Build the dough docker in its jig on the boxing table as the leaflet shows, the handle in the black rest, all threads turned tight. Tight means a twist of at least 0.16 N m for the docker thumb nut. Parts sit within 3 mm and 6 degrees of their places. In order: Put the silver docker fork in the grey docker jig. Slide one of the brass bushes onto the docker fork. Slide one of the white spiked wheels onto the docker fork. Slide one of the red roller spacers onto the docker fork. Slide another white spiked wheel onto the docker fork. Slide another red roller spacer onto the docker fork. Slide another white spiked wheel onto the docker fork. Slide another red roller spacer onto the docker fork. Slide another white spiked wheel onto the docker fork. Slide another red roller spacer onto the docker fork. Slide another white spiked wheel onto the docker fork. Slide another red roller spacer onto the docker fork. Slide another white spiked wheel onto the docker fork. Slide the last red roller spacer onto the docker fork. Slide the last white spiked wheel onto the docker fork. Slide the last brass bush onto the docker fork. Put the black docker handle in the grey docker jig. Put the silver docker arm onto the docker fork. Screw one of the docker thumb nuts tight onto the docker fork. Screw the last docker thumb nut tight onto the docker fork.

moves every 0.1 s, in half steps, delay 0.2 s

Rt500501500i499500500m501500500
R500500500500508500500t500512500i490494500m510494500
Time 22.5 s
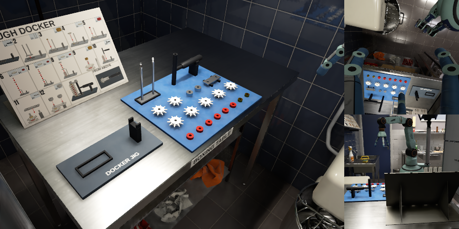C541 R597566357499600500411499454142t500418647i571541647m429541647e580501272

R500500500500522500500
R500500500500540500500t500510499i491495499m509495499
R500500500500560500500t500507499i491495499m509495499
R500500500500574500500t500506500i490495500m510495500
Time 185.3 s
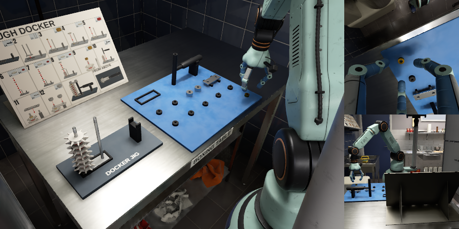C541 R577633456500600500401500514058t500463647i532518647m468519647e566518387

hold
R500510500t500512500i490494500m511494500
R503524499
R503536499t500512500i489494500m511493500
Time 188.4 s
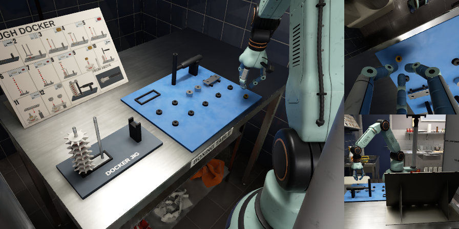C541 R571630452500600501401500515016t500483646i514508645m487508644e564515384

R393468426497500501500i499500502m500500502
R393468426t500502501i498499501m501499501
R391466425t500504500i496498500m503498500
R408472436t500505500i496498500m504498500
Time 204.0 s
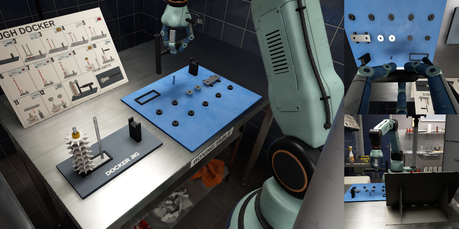C541 R503599451500600501404500473025t500480645i516505643m479513646e541514375

R445460396t500499500i497505500m509495496
R445464396t500498501i499506501m508496497
R448472400t500498501i500506501m507497498
R447478402t500498501m506497498
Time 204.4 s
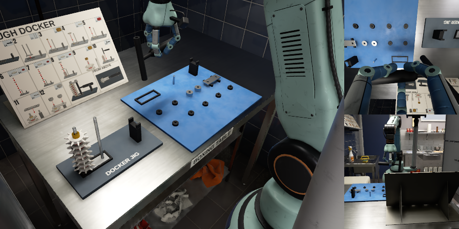C541 R491590428500600501404500473024t500481645i516505644m478512647e542507360

R448484403i500503501m505497498
R449490405
R451494409
R454498416
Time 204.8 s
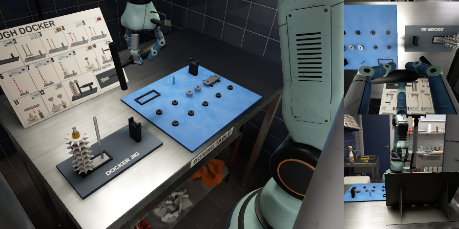C541 R480585407500600501404500473028t500478646i517507645m478513647e544503350

R458500421
R470500443
R483500468
R489500484
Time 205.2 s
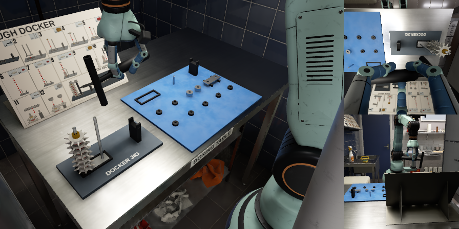C541 R470584388501600500404501473029t500478646i518508645m478513647e544503346

R494500491
R498500496
hold
Ri499502500
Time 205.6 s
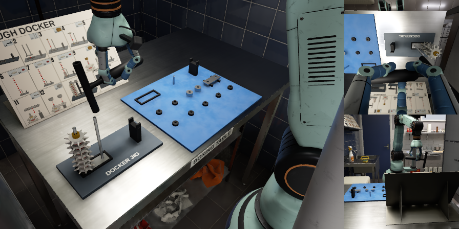C541 R467584383500600500404500473029t500478646i518508645m478513647e544503345

hold
R500500500501500503500
R502504497500500504500
R506510494499502509500
R508512495500504512500
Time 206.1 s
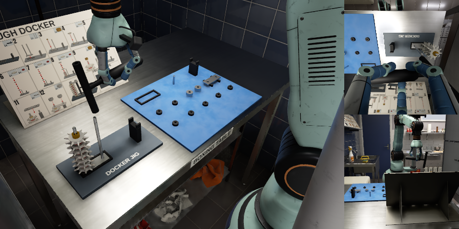C541 R467584383500600500404499473029t500478646i518508645m478513647e544502345

R508512495500504512500
R506512494497502512500
R505512496498502511500
R504510498500502507500
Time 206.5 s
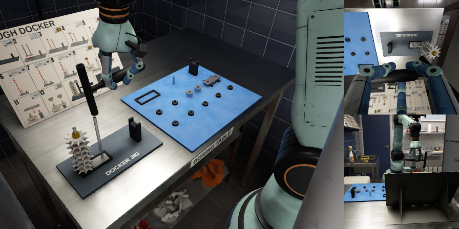C541 R468587382492600499404492475029t500478646i518508645m478513647e548501343

R503508499
R501508498
R501506498
R501506498
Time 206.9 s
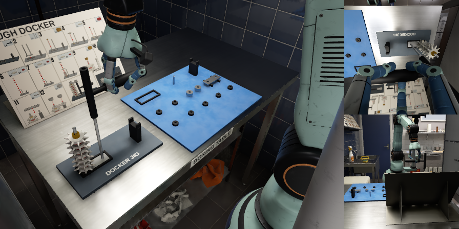C541 R469589381487599499404487476029t500478646i518508645m478513647e551500342

hold
R499502502
R498502503
R496502502
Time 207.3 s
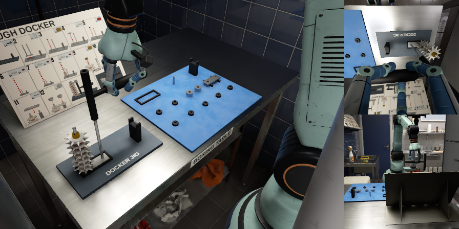C541 R469590381487599499404487476029t500478646i518508645m478513647e551500342

R496502502
R497502498501500498500
R499504494502500497500i498502500
R497504493504500498500
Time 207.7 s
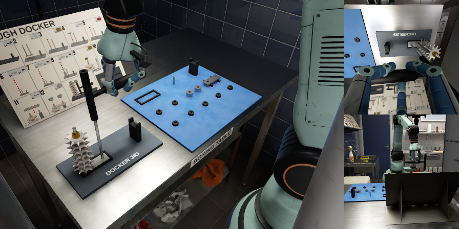C541 R469591381487599499404487476029t500478646i518508645m478513647e550501343

R496502495504500498500
R498500496
hold
hold
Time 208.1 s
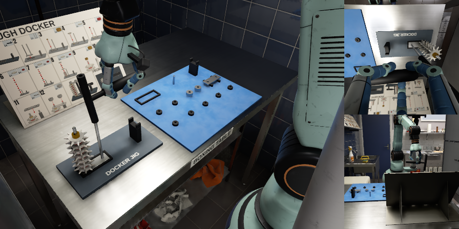C541 R468592380489599501404489475029t500478646i518508645m478513647e549501343

R498502499501500498500
R497504498
R497506498501500498500
R498510499i499502500
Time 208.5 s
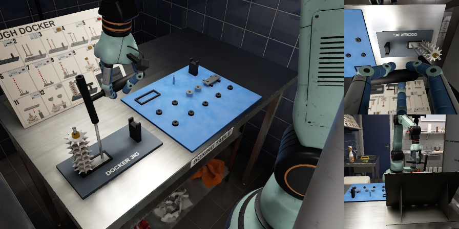C541 R468592380490599501404490475029t500478646i518508645m478513647e549501343

R500514500
R502516501499500502500
R503518502498500503500i498502500
R505514503498500503500t500501499m505497498
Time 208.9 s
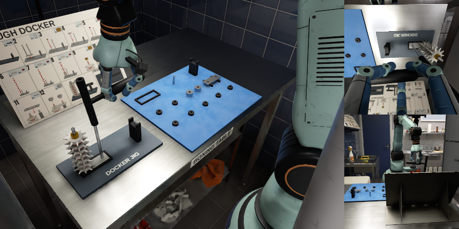C541 R468594380491600502404491475029t500477646i518508645m478513647e548501343

R502508501
R500502500t500502499i497501499m506497498
Rt500504499i495500498m509495497
Rt500506498i492498497m511494496
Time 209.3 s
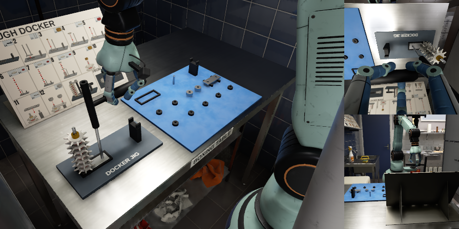C541 R468597380488599501404489475029t500477646i518508645m478512646e548501343

R500502500
R500512500499500502500t500504498i494499498m510495496
R500522500499498502500t500502499i496501499m508496497
R499540502501498503500t500501500i497502500m507497498
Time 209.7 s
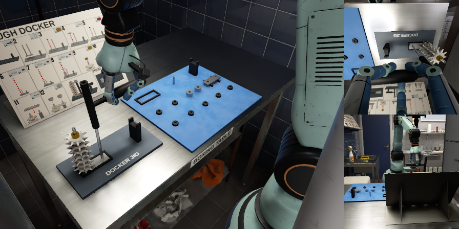C541 R468597380488599501404489475026t500479645i517506645m479512646e548501343

R500556500501498503500t500501500i498502500m506497498
R500568500
R500576500t500501500i499502500m505498498
R500578500t500499500i500503500m504498499
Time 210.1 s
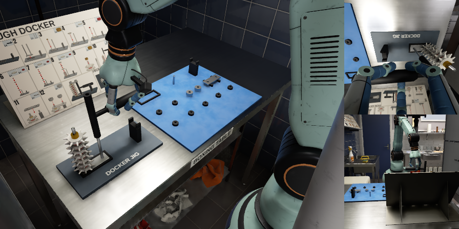C541 R468607380486599500404487474027t500478646i517507645m478512647e545502345

R500570500m504499499
R500554500i500504501m503499499
R500538500499500502500t500501500i498502500m505498499
R500526500t500504499i495500499m507497497
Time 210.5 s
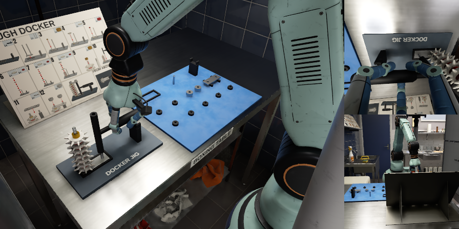C541 R468623380487599500404487474029t500477646i518508645m479511647e538505349

R500520500i495499498m508496497
R500512500
Rt500501499i497500499m505498498
Rt500500501i498501500m504498499
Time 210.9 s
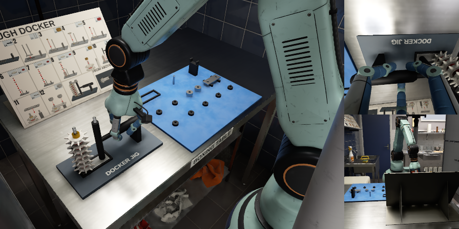C541 R468629381486599500404486474026t500479646i518508645m479511646e534507351

Rt500499500i499502500m503499499
Ri499501500m503499499
Ri499500500m501500500
Ri501500500m499500500
Rt500497500i502502500m497501500
Rt500495500i504503500m496502500
Rt500493500i507506500m495504499
Rt500495501i506505501m497503500
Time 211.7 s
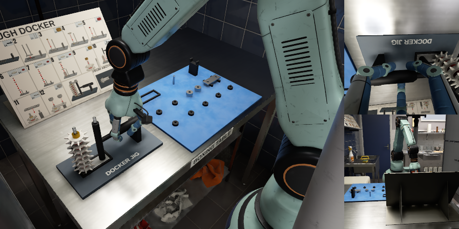C541 R468629381486599500404486474030t500477646i519508646m478512647e534507351

Rt500497501
R498496499t500498501i502502501
R500480500
R503458502i501501500
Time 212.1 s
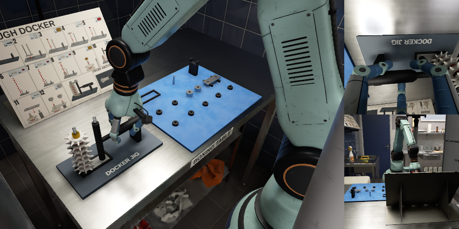C541 R468629381486599500404486474043t500470646i525514646m474515647e534507351

R514436516
R529426536
R552452567
R572486591501502498500
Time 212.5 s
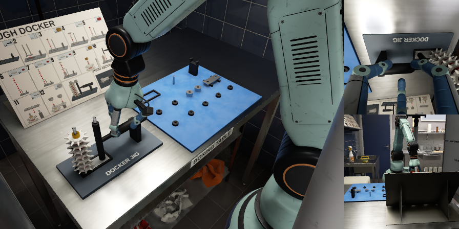C541 R469620382486599500404486474045t500469647i527515647m473515647e539505349

R581502604499508497500
R582504605499516497500
R582504605499530497500
R585504604498544496500
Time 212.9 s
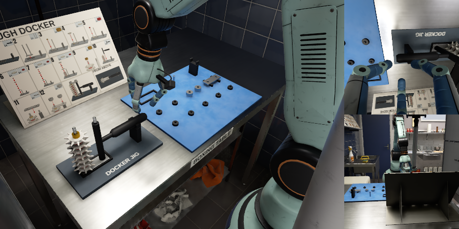C541 R483614400486599500404486477045t500469647i527515647m473515647e545503350

R583504603497558493500
R582506605497566493500
R583506608497574493500
R584504606495578492500
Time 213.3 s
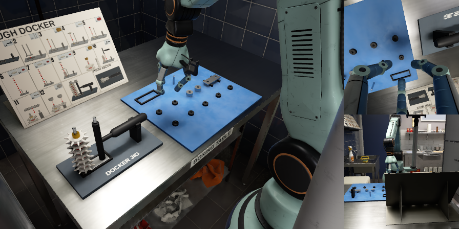C541 R501615422488599501401488507045t500469647i527515647m473515647e547505358

R584504606495578492500
R582504605497576493500
R584504606497574493500
R582504605497566493500
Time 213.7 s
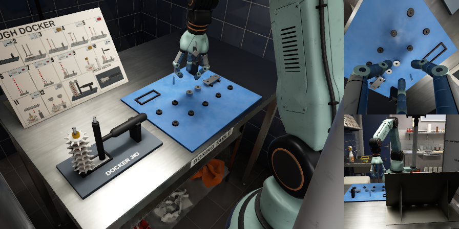C541 R520615445494600502420494559045t500469647i527515647m473516647e548510372

R581508604499556494500
R578516600498546496500
R566542585499530497500
R551568566501516498500
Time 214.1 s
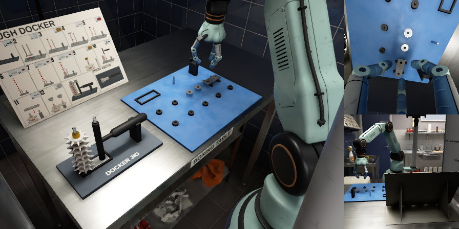C541 R538616468498600500458499591045t500469647i527515647m473516647e552520388

R528564537501508498500
R510546514
R502526501
R498514499
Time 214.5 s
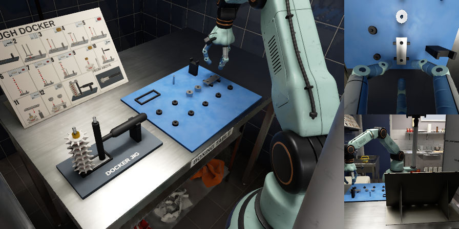C541 R549628483500600499473501596045t500469647i527515647m473516647e556533402

R498506499
hold
R500500500
hold
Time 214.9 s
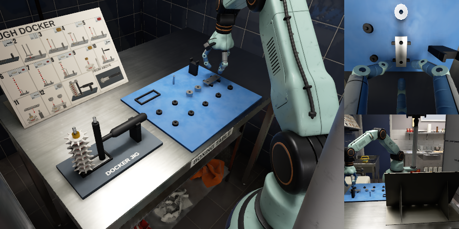C541 R549631483500600500473500596045t500469647i527515647m473516647e556535403

R500502500
R500514500
R501528498
R501538498
R500542500
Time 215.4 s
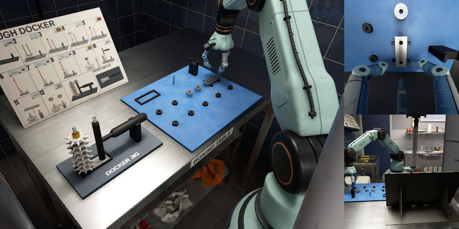C541 R549633483500600500473500596045t500469647i527515647m473516647e556535403

R500538500
R500526500
R501514498
hold
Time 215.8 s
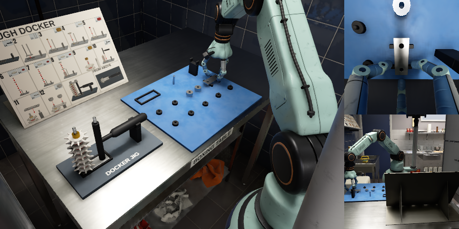C541 R549641483500600500473500596045t500469647i527515647m473516647e556538405

R500500500
hold
Rt500506500i495497500m505497500
Rt500512500i490494500m511494500
Rt500511500i490494500m510494500
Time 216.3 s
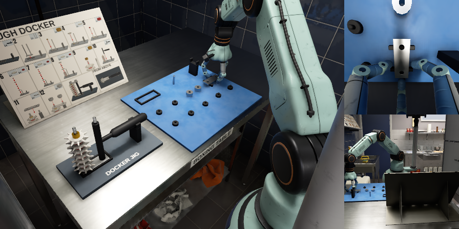C541 R550643483500600500473500596045t500470647i527515647m474515647e556539406

Rt500503498i496498498m504498498
Rt500505496i493496495m507496495
Rt500506496i491494495m509495495
R500498500m507495496
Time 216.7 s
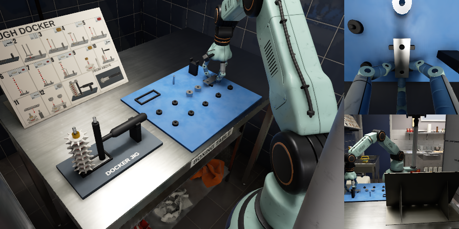C541 R550643483500600500473500596033t500476647i522513647m479512647e556539406

R500484500m506496497
R497464498i493494497
R486438481
R471422460
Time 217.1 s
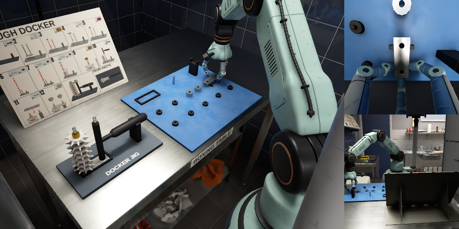C541 R549640483500600500473500596031t500476646i521512646m481511645e556538405

R449432434
R432454414
R424464404
R423466401i493494496m505498498
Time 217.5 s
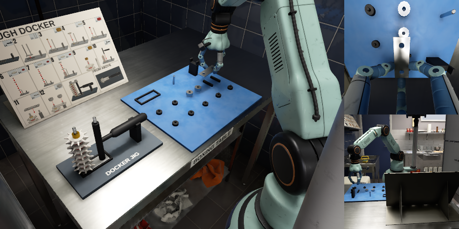C541 R541626472500600500473500596031t500476646i521512646m481511645e553527396

R425466402
R424466404
R424464404
R424466404
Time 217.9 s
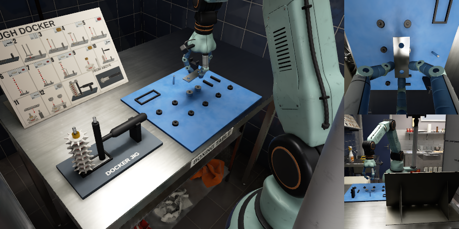C541 R525619451500600501473500596031t500476646i521512646m481511645e548515379

R423466401
R423466401i493493497m504497499
R422464403
R422464403
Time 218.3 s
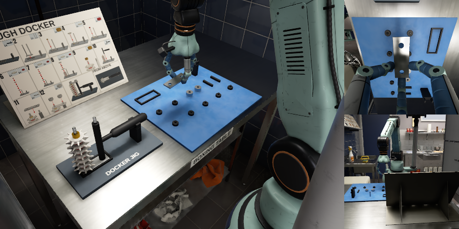C541 R508611429500600501473500596031t500476646i521512646m481511645e546507364

R424466404
R424466404
R424468404
R425474406499500502500
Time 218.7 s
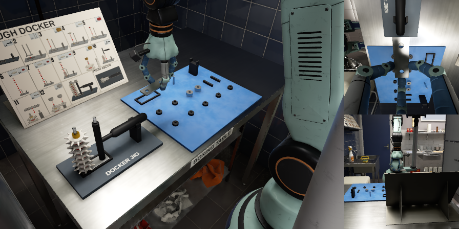C541 R492604408501600501473500596031t500476646i522511646m481511646e546503352

R426480408
R427486410
R429494414
R433500416t500508497i492493496m503497499
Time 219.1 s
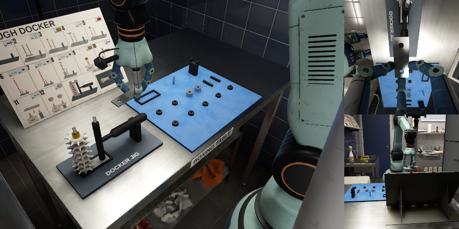C541 R476599387500600501473499596031t500476646i522511646m481511646e546502346

R433502419
R438504422
R454504442
R469504463
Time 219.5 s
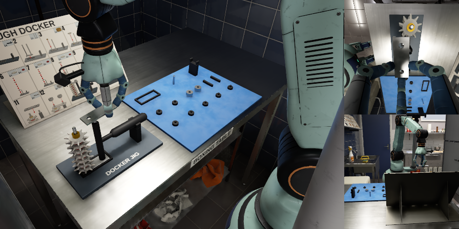C541 R462598369501600501473499596031t500476646i521511646m481511646e540503344

R482500479
R492500490
R496500495
hold
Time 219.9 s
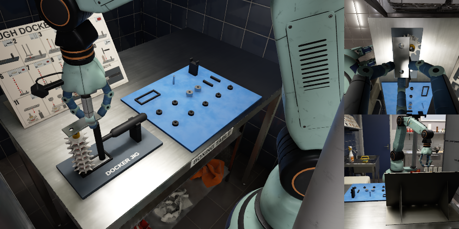C541 R456599362500600500473500596031t500476646i521511646m481511646e536505343

hold
hold
R497506515496502502500i492492496m502498499
R495512530495504504500
R493514536496504502500
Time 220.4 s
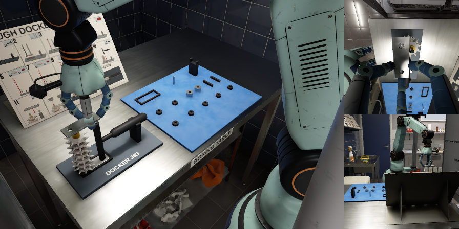C541 R456599361500600500473500596031t500476646i521511646m481511646e535505343

R494514532496504502500
R497512519
R500510507
R501508503
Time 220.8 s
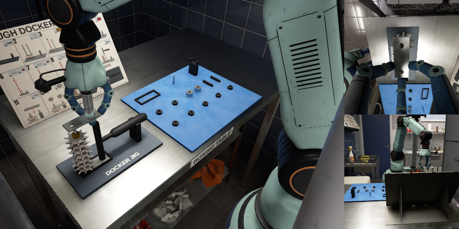C541 R455602368498600497475503597031t500476646i521511646m481511646e533506346

R501508503
R502506504
R502506504
R500508500
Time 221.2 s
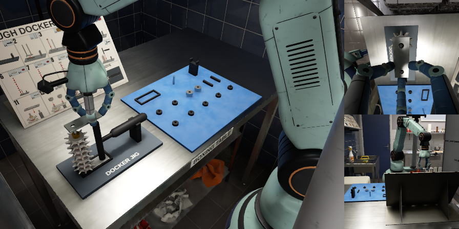C541 R454604369498600496476503597031t500476646i521511646m481511646e532507346

R499510497
R499512497
R500512500
R500508500
